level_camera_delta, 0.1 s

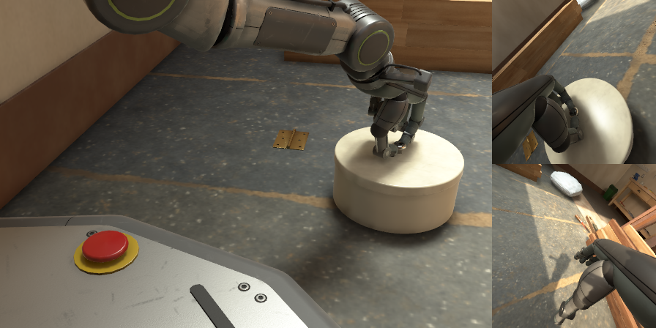R 661 202 12, 0 100 0, 86 0 52, 114, tips 18 -13 147, 25 124 148, 5 125 149, -15 125 145, -33 123 122. L 231 435 759, 1 100 0, -70 1 -72, 7, tips 21 -37 128, 22 -69 129, 8 -53 75, -12 -51 67, -26 -50 61. Camera 520, -1 51 86, 100 2 0

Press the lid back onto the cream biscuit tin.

R500500500500500500500 L500500500500500500502t500501500i500498500m500500501r500500500l501501500
